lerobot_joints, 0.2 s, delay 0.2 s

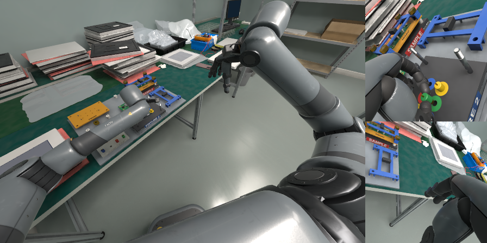R joints 25 71 3 133 67 -97 46, 505 -291 264, 0 0 -100, 100 0 0, 96, tips 17 -13 122, 29 106 123, 6 107 125, -18 107 121. L joints 54 33 -58 95 28 -76 63, 654 29 47, 3 1 -100, -100 6 -3, 1, tips 17 -32 107, 25 -56 109, 6 -45 64, -13 -42 57. Torso joints 524. Base. Camera 125 -23 526, 63 -19 -75, -29 -96 0
{"right_j1.pos": 24.9, "right_j2.pos": 70.9, "right_j3.pos": 3.0, "right_j4.pos": 132.8, "right_j5.pos": 66.8, "right_j6.pos": -97.0, "right_j7.pos": 45.6, "right_grip.pos": 100, "right_thumb_x.pos": 16.8, "right_thumb_y.pos": -12.7, "right_thumb_z.pos": 121.9, "right_index_x.pos": 29.1, "right_index_y.pos": 106.0, "right_index_z.pos": 123.5, "right_middle_x.pos": 5.6, "right_middle_y.pos": 107.0, "right_middle_z.pos": 124.6, "right_ring_x.pos": -18.0, "right_ring_y.pos": 106.8, "right_ring_z.pos": 121.1, "left_j1.pos": 53.8, "left_j2.pos": 33.4, "left_j3.pos": -58.0, "left_j4.pos": 94.6, "left_j5.pos": 28.5, "left_j6.pos": -75.7, "left_j7.pos": 63.4, "left_grip.pos": 2, "left_thumb_x.pos": 16.8, "left_thumb_y.pos": -32.1, "left_thumb_z.pos": 106.8, "left_index_x.pos": 24.7, "left_index_y.pos": -55.5, "left_index_z.pos": 109.0, "left_middle_x.pos": 5.6, "left_middle_y.pos": -44.7, "left_middle_z.pos": 64.1, "left_ring_x.pos": -13.5, "left_ring_y.pos": -41.9, "left_ring_z.pos": 57.1, "t1.pos": 524.3, "forward.pos": 0.0, "left.pos": 0.0, "turn_left.pos": 0.0}

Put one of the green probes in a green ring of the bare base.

{"right_j1.pos": 24.8, "right_j2.pos": 70.9, "right_j3.pos": 3.1, "right_j4.pos": 132.7, "right_j5.pos": 66.8, "right_j6.pos": -96.9, "right_j7.pos": 45.4, "right_grip.pos": 100, "right_thumb_x.pos": 16.8, "right_thumb_y.pos": -12.7, "right_thumb_z.pos": 121.9, "right_index_x.pos": 29.1, "right_index_y.pos": 105.9, "right_index_z.pos": 123.5, "right_middle_x.pos": 5.6, "right_middle_y.pos": 107.0, "right_middle_z.pos": 124.6, "right_ring_x.pos": -18.0, "right_ring_y.pos": 106.8, "right_ring_z.pos": 121.1, "left_j1.pos": 53.0, "left_j2.pos": 32.8, "left_j3.pos": -58.7, "left_j4.pos": 93.6, "left_j5.pos": 27.4, "left_j6.pos": -74.4, "left_j7.pos": 63.8, "left_grip.pos": 0, "left_thumb_x.pos": 18.3, "left_thumb_y.pos": -37.7, "left_thumb_z.pos": 104.8, "left_index_x.pos": 24.8, "left_index_y.pos": -50.1, "left_index_z.pos": 106.3, "left_middle_x.pos": 5.6, "left_middle_y.pos": -44.8, "left_middle_z.pos": 64.1, "left_ring_x.pos": -13.2, "left_ring_y.pos": -41.1, "left_ring_z.pos": 57.6, "t1.pos": 524.3, "forward.pos": 0.0, "left.pos": 0.0, "turn_left.pos": 0.0}
